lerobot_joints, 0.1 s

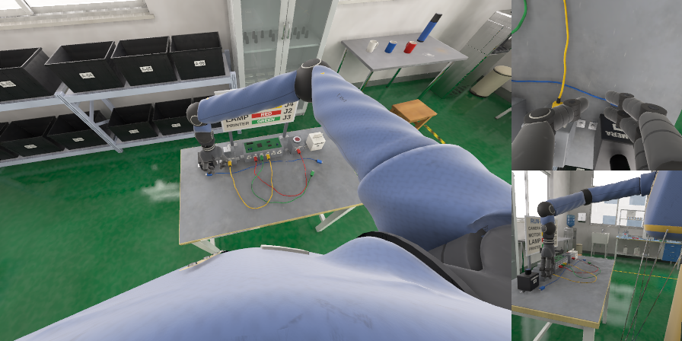R joints 80 3 -108 88 -71 -9 69, 664 166 76, -1 -1 -100, -26 96 0, 27, tips 0 -25 177, 15 24 178, -15 24 178. Torso joints 880. Camera 127 -7 881, 53 -5 -85, -9 -100 0
{"j1.pos": 80.2, "j2.pos": 3.4, "j3.pos": -108.0, "j4.pos": 88.1, "j5.pos": -71.5, "j6.pos": -9.1, "j7.pos": 69.4, "grip.pos": 18, "thumb_x.pos": 0.0, "thumb_y.pos": -25.3, "thumb_z.pos": 177.0, "index_x.pos": 15.2, "index_y.pos": 23.7, "index_z.pos": 178.4, "middle_x.pos": -15.2, "middle_y.pos": 24.1, "middle_z.pos": 178.5, "t1.pos": 879.5}

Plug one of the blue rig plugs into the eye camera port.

{"j1.pos": 79.6, "j2.pos": 2.9, "j3.pos": -108.6, "j4.pos": 86.4, "j5.pos": -70.5, "j6.pos": -9.5, "j7.pos": 68.2, "grip.pos": 18, "thumb_x.pos": 0.0, "thumb_y.pos": -24.5, "thumb_z.pos": 177.0, "index_x.pos": 15.2, "index_y.pos": 23.1, "index_z.pos": 178.5, "middle_x.pos": -15.2, "middle_y.pos": 24.1, "middle_z.pos": 178.5, "t1.pos": 879.4}
